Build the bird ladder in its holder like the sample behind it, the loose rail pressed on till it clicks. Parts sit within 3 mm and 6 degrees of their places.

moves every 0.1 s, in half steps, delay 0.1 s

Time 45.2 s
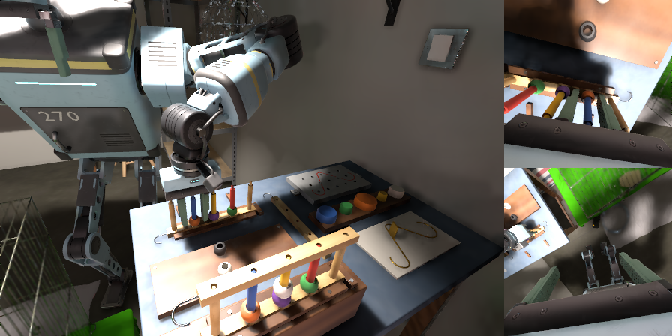C529 R403525365500600500402500482110e335502345 L472596356501600499410501456034e515509412

L528468443
L539472427
L547480422
L552490421
L551498426
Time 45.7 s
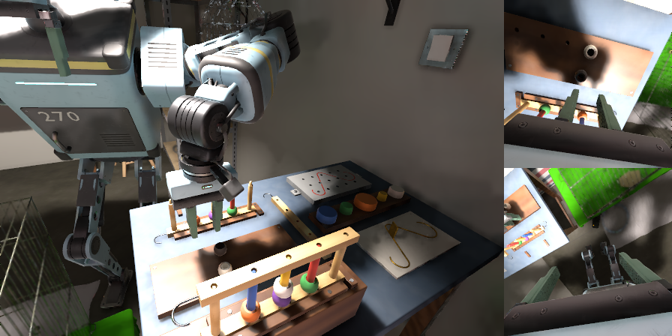C529 R403525365500600500402500482110e335502345 L482589339501600500410501456034e512507406

L544502436
L534504454
L521508472
L509508486
L503504494
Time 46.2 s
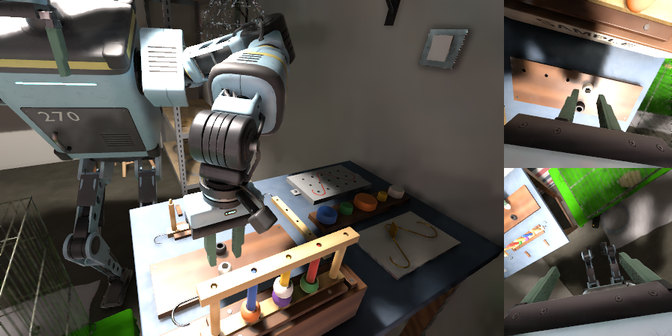C529 R403525365500600500402500482110e335502345 L491590326501600500410501456034e507510398

hold
hold
L501518501
L500536503
L500540503
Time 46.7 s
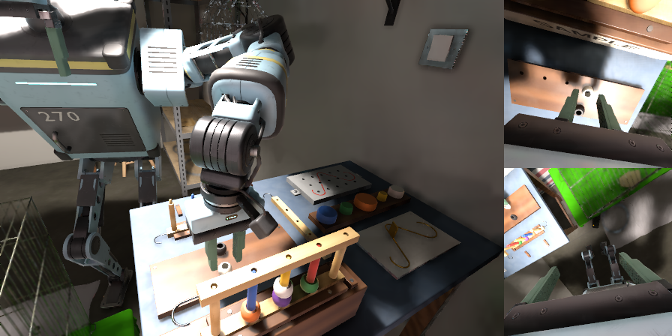C529 R403525365500600500402500482110e335502345 L492593326501600500410501456034e507511397

L500532500
L500518500
hold
hold
hold
L500500500500500500487
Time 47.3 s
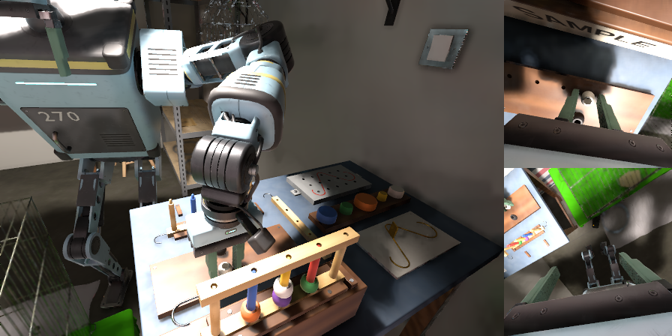C529 R403525365500600500402500482110e335502345 L492598326501600500410501456034e507513395

hold
hold
hold
L500492500
L500478500
L499456501
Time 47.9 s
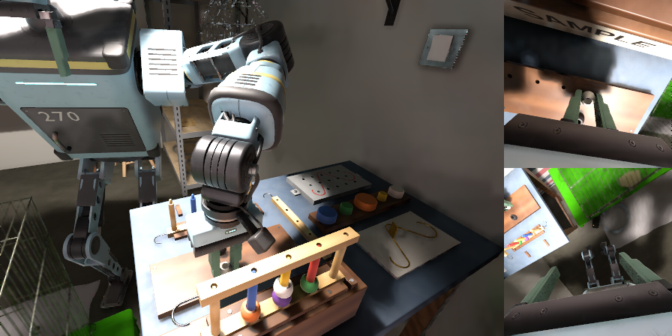C529 R403525365500600500402500482110e335502345 L492598326501600500410501456024e507513396

L498432504
L495418518e512472533
L491416539500502500500
L484434562
L479464583
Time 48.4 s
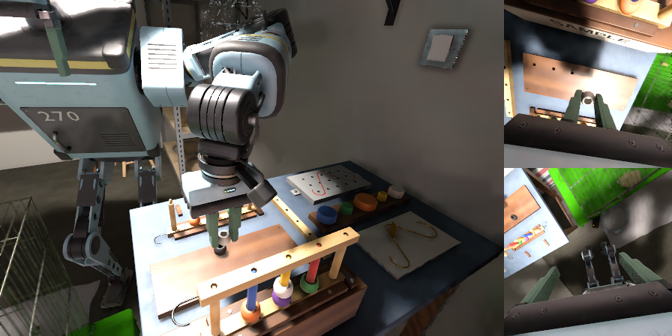C529 R403525365500600500402500482110e335502345 L490580330501600499410501457024e510506403

L476488597
L475498601
L476502591
L481506576
L486510552
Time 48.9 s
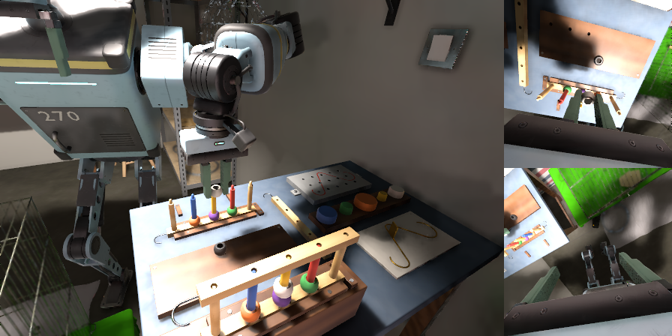C529 R403525365500600500402500482110e335502345 L485575353501600499410501457024e518507423

L492512527
L497510511
hold
L500502500
hold
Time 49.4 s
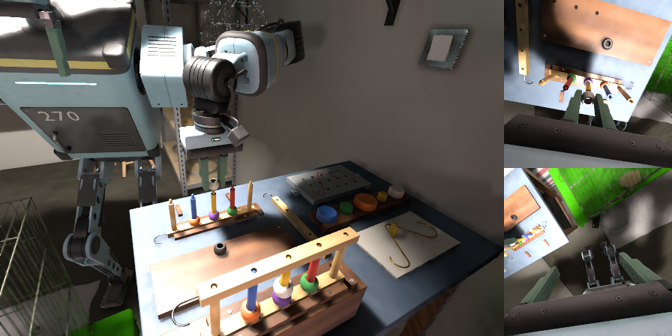C529 R403525365500600500402500482110e335502345 L482577362501600499410501457024e520510429

hold
L500502500
L500508500
L499510499
L499510499
L500510500
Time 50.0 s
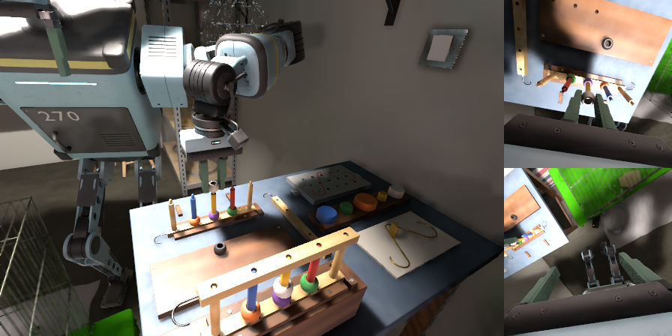C529 R403525365500600500402500482110e335502345 L482579362501600500410501457024e520510428

L500510500
L500510500
L500510500
L500508500
hold
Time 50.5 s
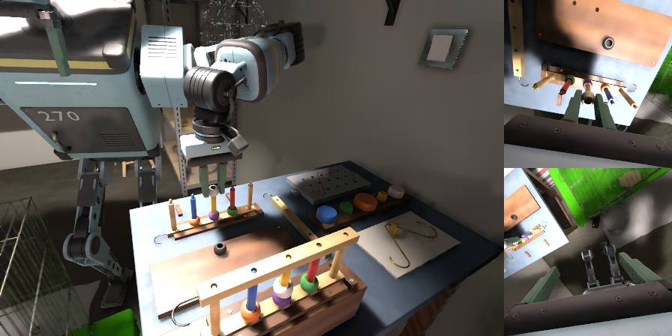C529 R403525365500600500402500482110e335502345 L482582362501600500410501457024e520510427

hold
L501516501e502514496
L501532501
L500546500
L500548500
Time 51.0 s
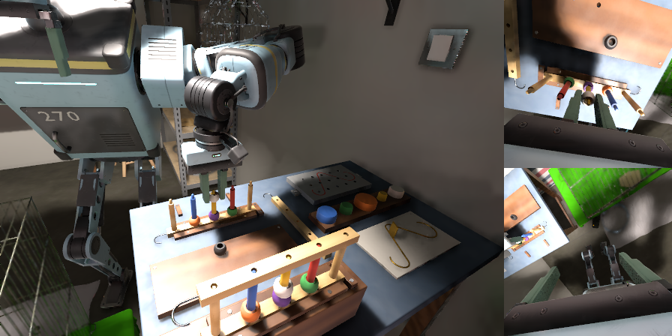C529 R403525365500600500402500482110e335502345 L482585362501600500410501457024e520512427

L500538500500498500500
L500524500
L500512500
hold
L500500500
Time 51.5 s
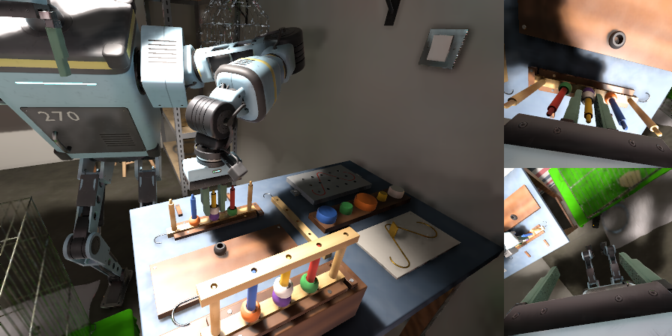C529 R403525365500600500402500482110e335502345 L482594362501600500410501456024e520514424

hold
L500500500500500500510
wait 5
L501498499
L503488494
L505476487
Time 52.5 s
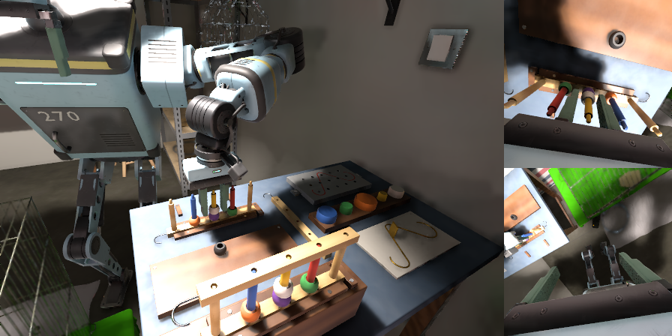C529 R403525365500600500402500482110e335502345 L482594362501600500410501456034e520514424

L516468468
L531468451
L553478460
L575492481
L593506505
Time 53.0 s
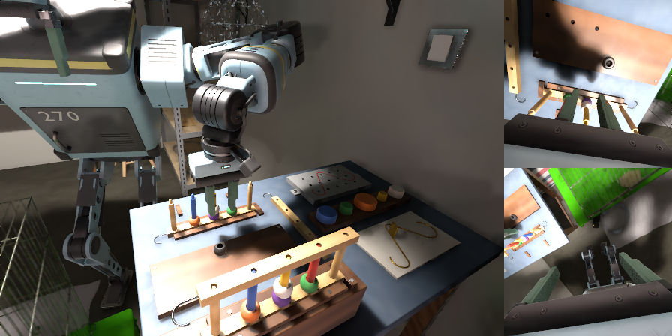C529 R403525364500600500402500482110e335502345 L489587354501600500410501456034e519511422

L603514521
L605518527
L603518527
L596516525
L584514522
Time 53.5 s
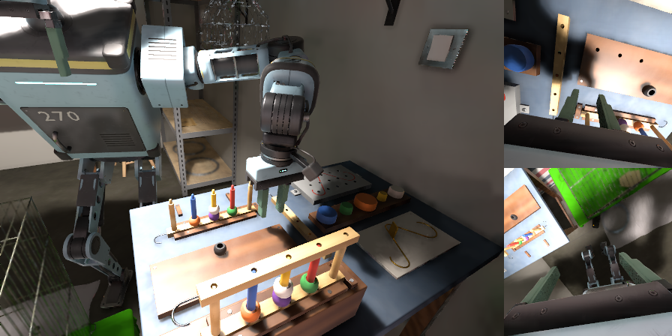C529 R403525365500600500402500482110e335502345 L517590359501600500410500456034e523519434

L560510514
L538506508
L517502503
L504500502499500499500
hold
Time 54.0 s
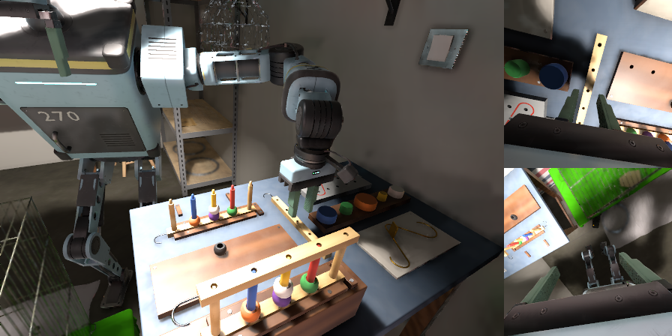C529 R403525365500600500402500482110e335502345 L531592363501600500410501456034e524523438

hold
L500512500
L500524500e502510496
L499532501
L499536501
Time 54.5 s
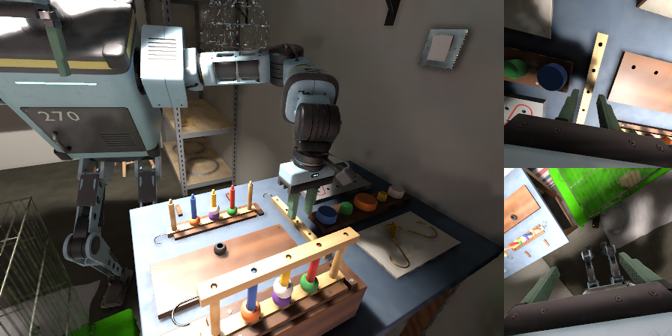C529 R403525365500600500402500482110e335502345 L531595363501600500410501456034e524524438

L500530500
L500520500
L500510500
hold
hold
